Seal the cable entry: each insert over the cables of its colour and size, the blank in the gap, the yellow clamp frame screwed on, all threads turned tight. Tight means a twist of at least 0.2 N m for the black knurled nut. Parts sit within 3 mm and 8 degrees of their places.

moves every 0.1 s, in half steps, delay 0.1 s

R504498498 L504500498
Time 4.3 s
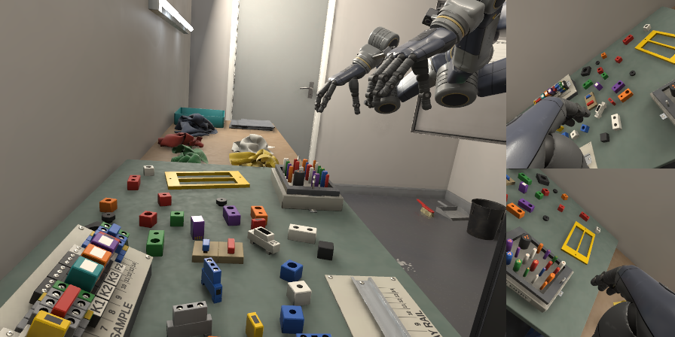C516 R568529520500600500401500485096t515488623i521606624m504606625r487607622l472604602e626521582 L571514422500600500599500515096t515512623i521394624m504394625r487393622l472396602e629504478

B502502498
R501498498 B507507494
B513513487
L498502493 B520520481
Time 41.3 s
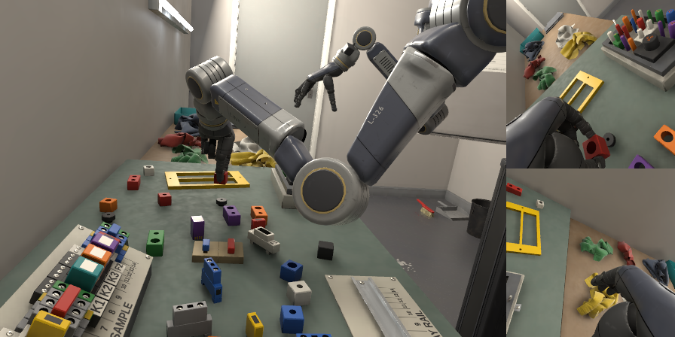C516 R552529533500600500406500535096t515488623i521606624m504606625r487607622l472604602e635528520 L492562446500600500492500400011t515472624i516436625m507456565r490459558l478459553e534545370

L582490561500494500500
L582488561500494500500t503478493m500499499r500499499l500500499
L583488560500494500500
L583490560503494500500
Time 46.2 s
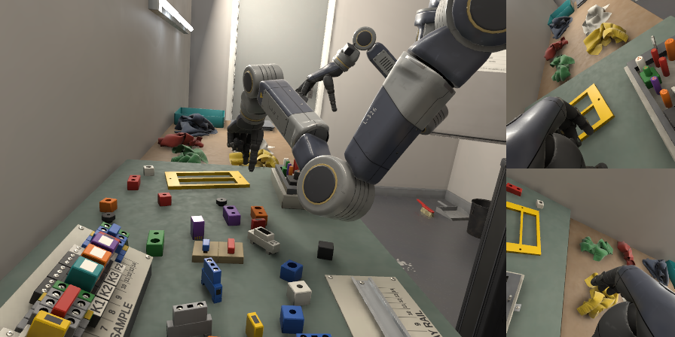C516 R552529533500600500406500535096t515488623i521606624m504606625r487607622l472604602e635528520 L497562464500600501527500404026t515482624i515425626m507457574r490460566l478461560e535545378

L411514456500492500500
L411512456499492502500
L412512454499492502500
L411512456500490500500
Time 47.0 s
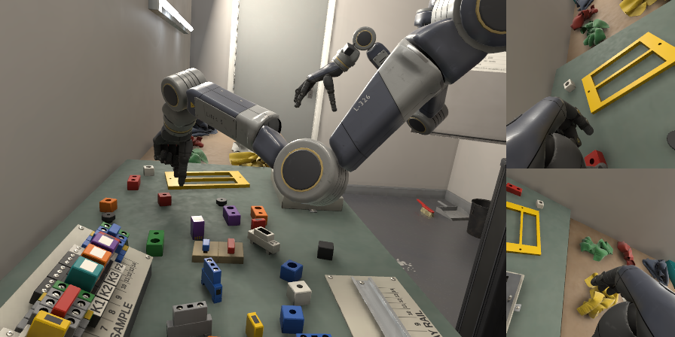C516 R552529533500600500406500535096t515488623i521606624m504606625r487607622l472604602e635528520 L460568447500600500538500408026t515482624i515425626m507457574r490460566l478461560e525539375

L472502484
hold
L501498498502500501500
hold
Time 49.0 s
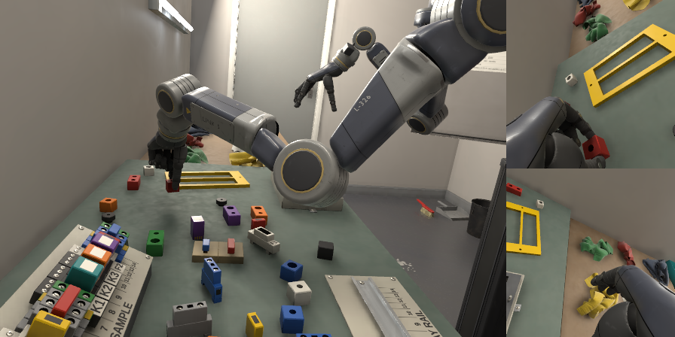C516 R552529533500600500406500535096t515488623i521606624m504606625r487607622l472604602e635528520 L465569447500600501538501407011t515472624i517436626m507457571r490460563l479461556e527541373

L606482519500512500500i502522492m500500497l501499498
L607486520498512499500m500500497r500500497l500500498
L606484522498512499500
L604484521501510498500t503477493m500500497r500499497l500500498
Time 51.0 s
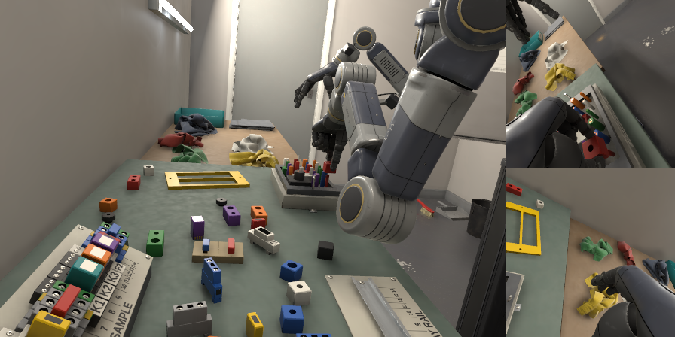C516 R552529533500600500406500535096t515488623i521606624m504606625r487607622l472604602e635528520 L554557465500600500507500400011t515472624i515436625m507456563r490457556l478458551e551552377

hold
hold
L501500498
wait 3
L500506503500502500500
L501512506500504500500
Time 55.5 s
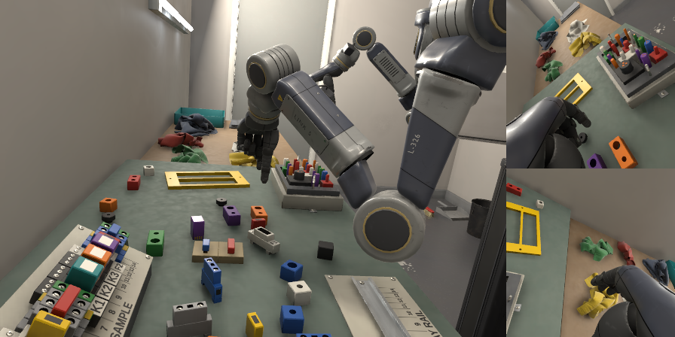C516 R552529533500600500406500535096t515488623i521606624m504606625r487607622l472604602e635528520 L505554426500600501510501401047t515496625i515411626m507456574r490460566l479461559e550552366

L420494433497496500500
L422496431500496500500
L422496431
L422496431500498500500
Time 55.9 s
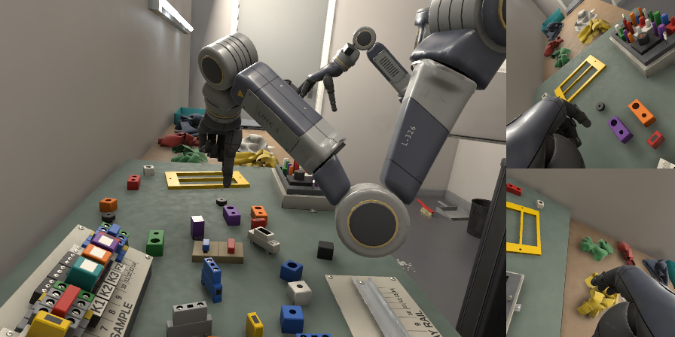C516 R552529533500600500406500535096t515488623i521606624m504606625r487607622l472604602e635528520 L487554412500600501513501401047t515496625i515411626m507456574r490460566l479461559e541548361

L422502431499496502500
L424516435
L433538442
L446558452500498500500
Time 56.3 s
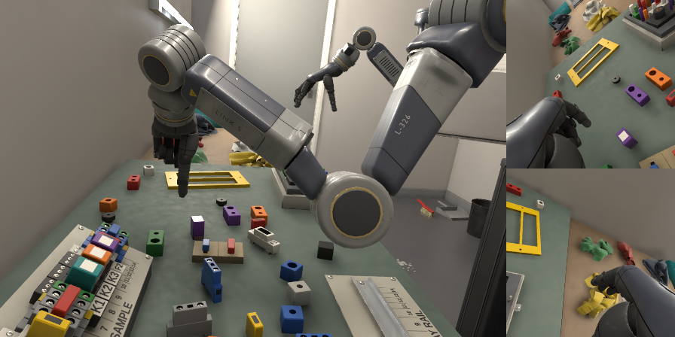C516 R552529532500600500406500535096t515488623i521606624m504606625r487607622l472604602e635528520 L471555399500600500514500401047t515496625i515411626m507456574r490460566l479461559e534544357

L468562469500496500500
L488556486
L500534497
hold
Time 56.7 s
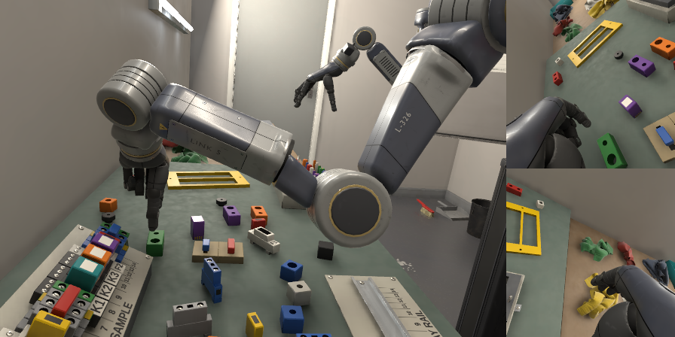C516 R552529532500600500406500535096t515488623i521606624m504606625r487607622l472604602e635528520 L463568392501600501516500401047t515496625i515411626m507456574r490460566l479461559e534543356

hold
hold
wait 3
L502498501
hold
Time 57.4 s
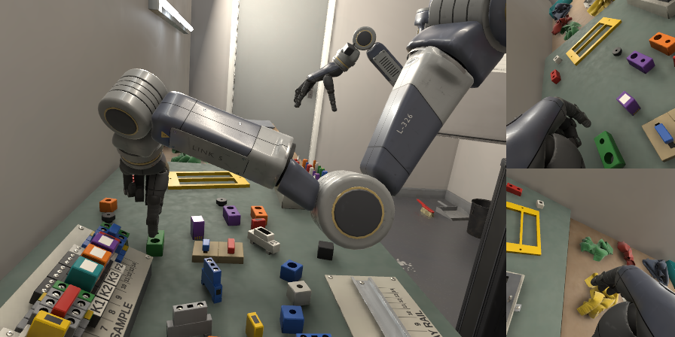C516 R552529532500600500406500535096t515488623i521606624m504606625r487607622l472604602e635528520 L463569392500600500516500401047t515496625i515411626m507456574r490460566l479461559e534544356

hold
hold
L503514500499498502500
L504530501t500493500i500506500m500500498r500500499l500500499
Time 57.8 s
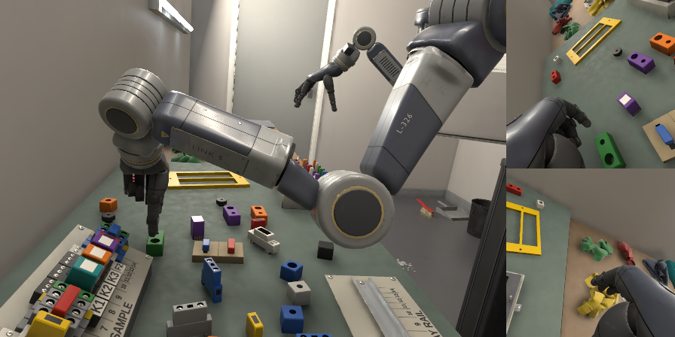C516 R552529532500600500406500535096t515488623i521606624m504606625r487607622l472604602e635528520 L463570393500600500517500401047t515496625i515411626m507456574r490460566l479461559e535544356

L506534499t500497500i500503500m499500500r500500501l500501500
L504528501t500497500i500503500
L503526500t500497500i500503500m500500501r500500501l500500501
L501524498
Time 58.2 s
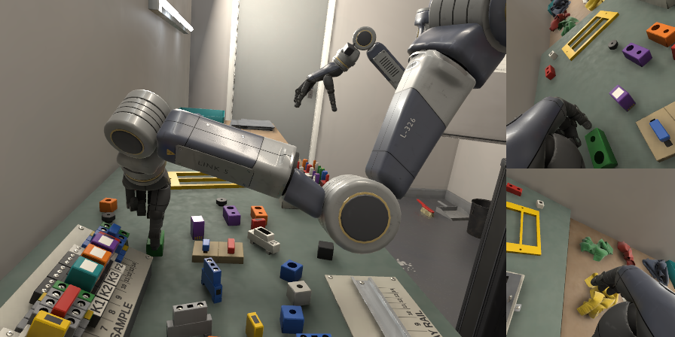C516 R552529532500600500406500535096t515488623i521606624m504606625r487607622l472604602e635528520 L464576393500600500517500401042t515492625i515415626m506456574r490460566l478461560e537545357

L501516498i500503500
Lt500497500i500504500
Lt500497500i500504500
L503494500i500504500
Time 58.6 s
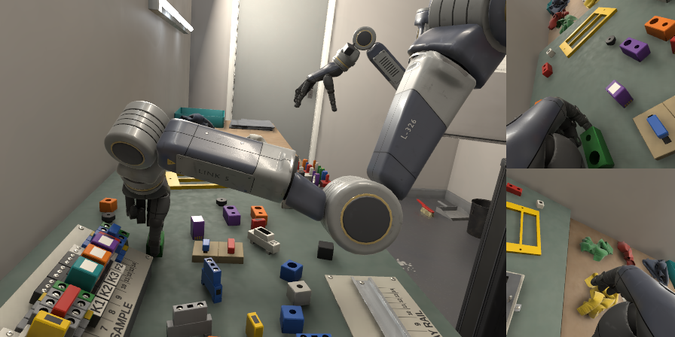C516 R552529532500600500406500535096t515488623i521606624m504606625r487607622l472604602e635528520 L463579393500600500517500401035t515488625i515419626m506456574r490460566l478461560e538546357

L503468500t500501500i500500499
L501436498t500493499i500507499m500500499r500500499l501500499
L504410501t501484498i501515498m500500497r500500497l501500497
L511398508t501478496i502521496
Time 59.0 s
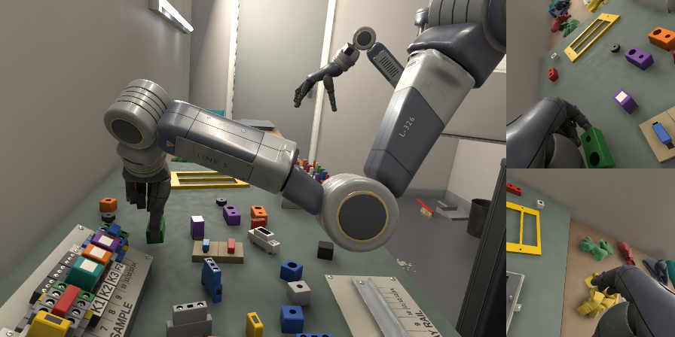C516 R552529532500600500406500535096t515488623i521606624m504606625r487607622l472604602e635528520 L464570393499600500517500401034t515487625i515421625m506456574r490460566l479461559e536545357

L530406527m500500497r500500497l501500497e481488496
L550424547501502498500t501477496i502523496m500500497r500500497l501500497
L566452565m500500497
L576478575500502500500m500500497r500500497l500500498
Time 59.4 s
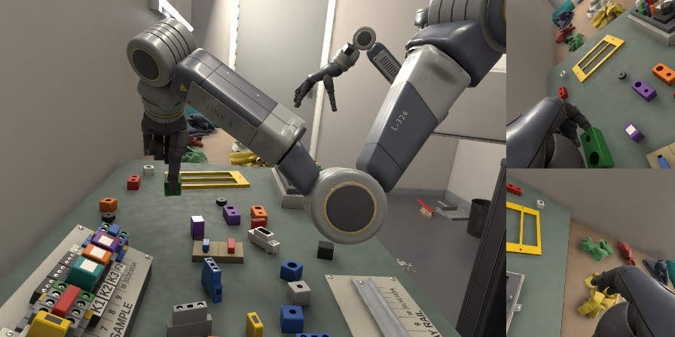C516 R552529532500600500406500535096t515488623i521606624m504606625r487607622l472604602e635528520 L471551401500600500516500401032t515486624i515422625m506456570r490460562l479461556e532543357

L578494579500504500500m500500497r500500497l500500498
L578500579
L580504577501502498500m500500497r500499497l500499498
L580504577501502498500
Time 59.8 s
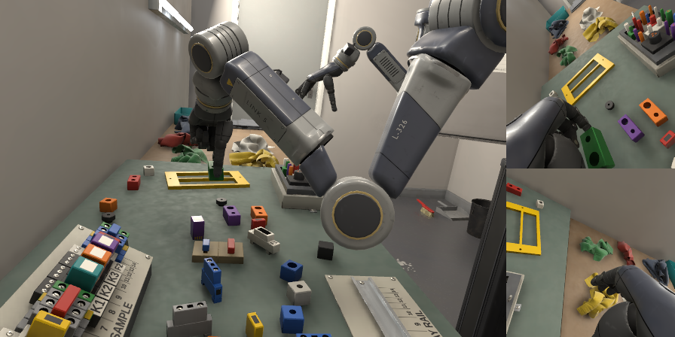C516 R552529533500600500406500535096t515488623i521606624m504606625r487607622l472604602e635528520 L491550420500600500514500401032t515486624i514422625m506456566r490460559l479461553e541548364

L578504579500504500500
L578504579m500499498r500499499l500499499
L578506576503502500500
L578506576503502500500
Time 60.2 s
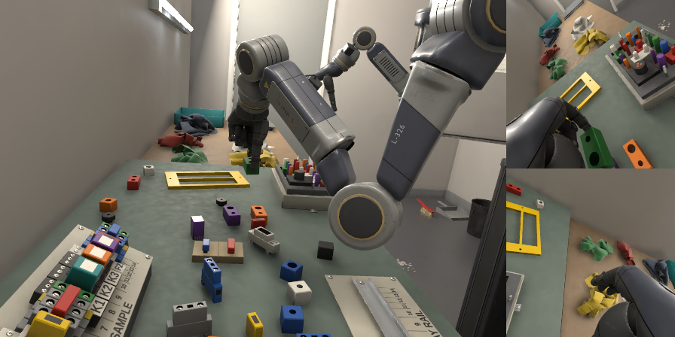C516 R552529533500600500406500535096t515488623i521606624m504606625r487607622l472604602e635528520 L508552438500600500512500401033t515486624i514422625m506455563r490459557l478459552e546551368

L578506576500504500500r500499499l500499499
L577504578
L577504578
L580506577503502500500
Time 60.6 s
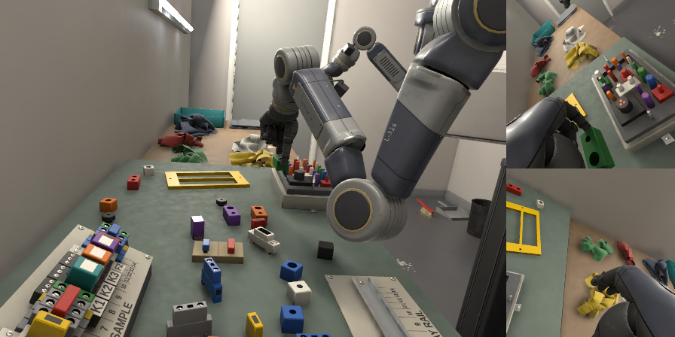C516 R552529533500600500406500535096t515488623i521606624m504606625r487607622l472604602e635528520 L525553455500600500510500401033t515486624i514422625m506455563r490458556l478458551e546551374

L580506577503504500500
L578506576e474486541
L578504576500502500500e473482550
L575504574500502500500e482480554
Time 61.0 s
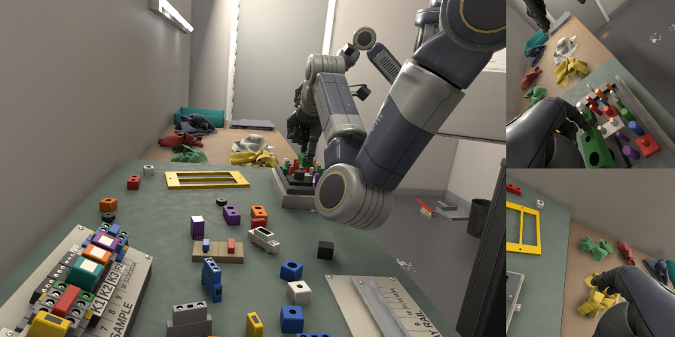C516 R552529533500600500406500535096t515488623i521606624m504606625r487607622l472604602e635528520 L542554472500600500508500400033t515486624i514422625m506455563r490458556l478458551e542548383

L564508561e491484546
L546512545503502500500
L524510521
L508502503
